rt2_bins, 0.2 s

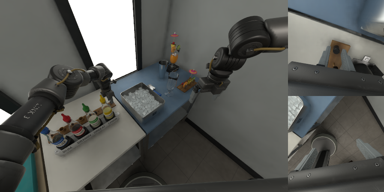R 450 -310 281, 0 0 -100, 9 -100 0, 110. L 672 230 40, 0 0 -100, -75 -66 0, 30. Base. Camera 130 -4 668, 68 -4 -74, -5 -100 0

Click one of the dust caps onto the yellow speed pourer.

0 128 128 128 128 128 128 0 128 129 125 128 128 128 185 128 128 128
